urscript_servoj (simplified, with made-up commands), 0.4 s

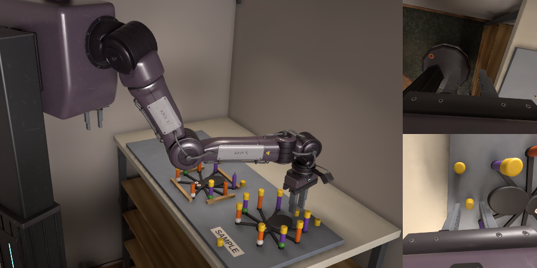R joints 18 14 38 67 0 -90 63, 453 -543 46, 0 0 -100, -98 22 0, 34. L joints -19 13 -8 128 29 -109 53, 334 240 137, 0 0 -100, 93 -36 0, 34. Torso joints 842. Base. Camera -590 -898 745, 75 52 -40, 59 -81 4
right: servoj([0.3160, 0.2502, 0.6614, 1.1751, -0.0021, -1.5725, 1.0932])
right: rq_move(175)
left: servoj([-0.3390, 0.2193, -0.1388, 2.2344, 0.5031, -1.8970, 0.9283])
left: rq_move(175)
set_torso([0.842])
set_base([0.000, 0.000, 0.0000])

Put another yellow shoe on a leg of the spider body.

right: servoj([0.3198, 0.2535, 0.6614, 1.1295, 0.0001, -1.5306, 1.0905])
set_base([0.000, 0.000, 0.0001])
